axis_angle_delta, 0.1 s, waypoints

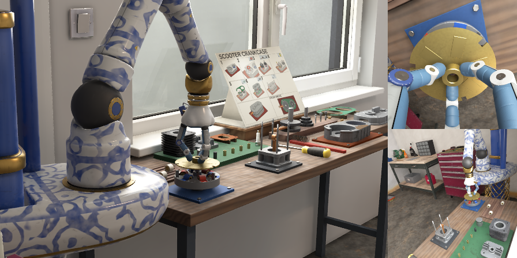R 419 237 94, -1 0 -100, 89 -46 -1, 24, tips 0 -19 146, 17 10 146, -18 10 146. Base. Camera -354 -1316 567, 43 88 -22, 90 -44 1

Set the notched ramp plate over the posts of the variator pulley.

position: 0.0 0.0 -0.3; rotation: 0.34 -0.72 -0.60 0.9; gripper: 1.0; thumb: 0.0 1.6 -0.8; index: -2.1 -1.2 -1.3; middle: 2.1 -1.2 -1.2
base: 0.0 0.0 0.0
